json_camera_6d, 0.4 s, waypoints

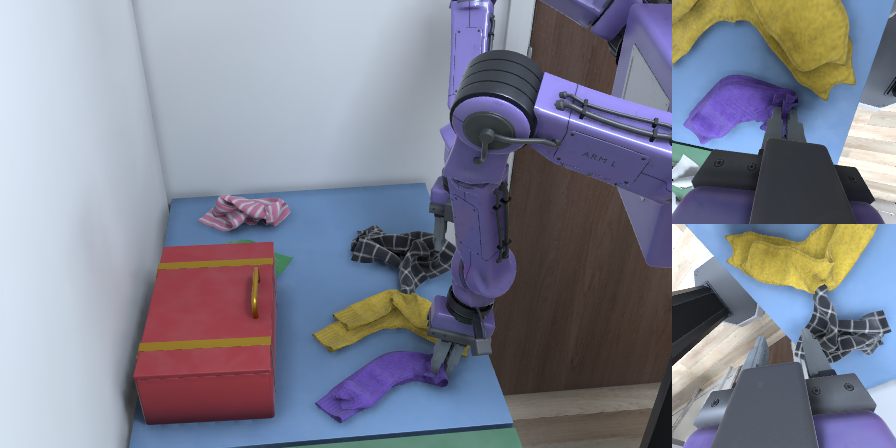R 214 38 1292, 2 82 57, -92 -21 33, 48. L 174 229 1191, -21 79 57, 97 23 4, 10. Base. Camera 890, -2 -82 -57
{"right": {"position": [0.214, 0.038, 1.292], "rotation": [-0.387, 0.537, -0.750, -0.922, -0.208, 0.327], "gripper": 0.048}, "left": {"position": [0.174, 0.229, 1.191], "rotation": [0.097, -0.566, 0.818, 0.973, 0.227, 0.042], "gripper": 0.010}, "base": [0.000, 0.000, 0.000]}

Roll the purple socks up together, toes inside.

{"right": {"position": [0.214, 0.038, 1.292], "rotation": [-0.387, 0.536, -0.750, -0.922, -0.206, 0.328], "gripper": 0.048}, "left": {"position": [0.166, 0.228, 1.190], "rotation": [0.097, -0.564, 0.820, 0.990, 0.137, -0.023], "gripper": 0.005}, "base": [0.000, 0.000, 0.000]}
